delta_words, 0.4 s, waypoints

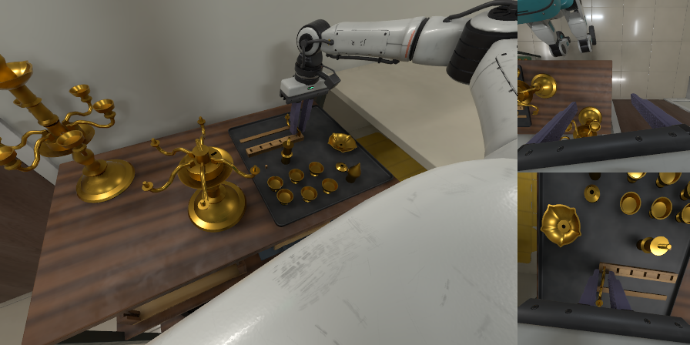R 126 436 528, 0 100 0, -92 0 -40, 22. L -422 153 109, 0 100 0, -85 0 -53, 128. Base. Head -32 52. Camera 476, 0 78 62, 100 0 0

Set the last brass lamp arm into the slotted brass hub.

R right 0 close 22 L right 0 B500500500 E500500
